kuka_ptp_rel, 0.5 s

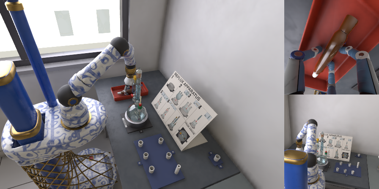R joints -13 51 30 99 -38 40 153, 457 274 20, 1 -1 -100, 0 -100 1, 51, tips 0 -37 147, 27 16 146, -28 16 146. Torso joints 533. Camera 138 -691 881, 30 69 -65, 94 -35 7

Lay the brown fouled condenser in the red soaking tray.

PTP_REL {A1 2.59, A2 -3.50, A3 3.68, A4 0.75, A5 1.00, A6 3.74, A7 -0.66}
GRIP(65.3)
SET_thumb({thumb_x 0.0, thumb_y -5.0, thumb_z 0.1})
SET_index({index_x 4.9, index_y 2.4, index_z -0.1})
SET_middle({middle_x -5.0, middle_y 3.5, middle_z 0.9})
